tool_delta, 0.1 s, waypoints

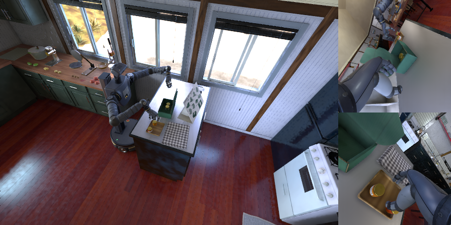R -107 1213 1028, -3 99 -14, 97 0 -23, 63, tips 15 8 124, 24 86 125, 6 86 125, -10 40 66, -21 39 59. L 58 1162 1535, 35 89 -29, 31 19 93, 45, tips 15 -17 124, 21 -76 125, 4 -76 125, -12 -77 121, -28 -79 109. Base. Camera 1327, 3 73 68, 100 -4 0

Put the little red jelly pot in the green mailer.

R437483514501500500501t500500500i500500500m500500500r500500500l500500500 L500500500500500500501t500499500i500500500m500501500r500500500l500500500 B500500500
